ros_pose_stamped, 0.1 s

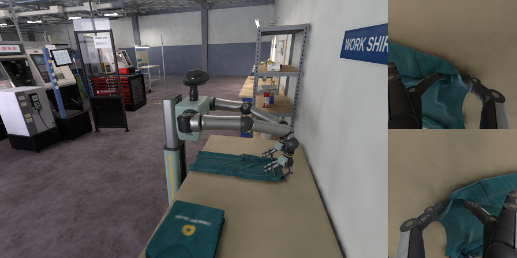R 664 -130 39, -16 1 -99, -99 3 16, 40, tips 0 -30 145, 23 102 130, 0 28 147, -23 102 129. L 659 86 32, -17 0 -99, 99 -2 -17, 40, tips 0 30 145, 23 -103 129, 0 -28 147, -23 -101 131. Base. Camera 469 -1366 822, -27 89 -36, 96 28 -3
right_pose: {position: {x: 0.6639, y: -0.1301, z: 0.0390}, orientation: {x: 0.694, y: -0.716, z: -0.058, w: 0.055}}
right_gripper: {position: 0.0402}
right_thumb: {thumb_x: 0.0000, thumb_y: -0.0297, thumb_z: 0.1449}
right_index: {index_x: 0.0230, index_y: 0.1016, index_z: 0.1301}
right_middle: {middle_x: 0.0000, middle_y: 0.0283, middle_z: 0.1465}
right_ring: {ring_x: -0.0230, ring_y: 0.1019, ring_z: 0.1294}
left_pose: {position: {x: 0.6591, y: 0.0858, z: 0.0319}, orientation: {x: -0.712, y: -0.697, z: 0.061, w: 0.058}}
left_gripper: {position: 0.0402}
left_thumb: {thumb_x: 0.0000, thumb_y: 0.0297, thumb_z: 0.1447}
left_index: {index_x: 0.0230, index_y: -0.1025, index_z: 0.1293}
left_middle: {middle_x: 0.0000, middle_y: -0.0282, middle_z: 0.1468}
left_ring: {ring_x: -0.0230, ring_y: -0.1009, ring_z: 0.1307}
base: {forward: 0.0000, left: 0.0000, turn_left: 0.000}

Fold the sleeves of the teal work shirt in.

right_pose: {position: {x: 0.6666, y: -0.1303, z: 0.0480}, orientation: {x: 0.694, y: -0.716, z: -0.058, w: 0.055}}
right_gripper: {position: 0.0400}
right_thumb: {thumb_x: 0.0000, thumb_y: -0.0295, thumb_z: 0.1449}
right_index: {index_x: 0.0230, index_y: 0.1031, index_z: 0.1295}
right_middle: {middle_x: 0.0000, middle_y: 0.0279, middle_z: 0.1464}
right_ring: {ring_x: -0.0230, ring_y: 0.1022, ring_z: 0.1291}
left_pose: {position: {x: 0.6640, y: 0.0860, z: 0.0418}, orientation: {x: -0.713, y: -0.697, z: 0.058, w: 0.054}}
left_thumb: {thumb_x: 0.0000, thumb_y: 0.0295, thumb_z: 0.1454}
left_index: {index_x: 0.0230, index_y: -0.1025, index_z: 0.1294}
left_middle: {middle_x: 0.0000, middle_y: -0.0281, middle_z: 0.1468}
left_ring: {ring_x: -0.0230, ring_y: -0.1032, ring_z: 0.1285}
base: {forward: 0.0001, left: 0.0000, turn_left: 0.000}
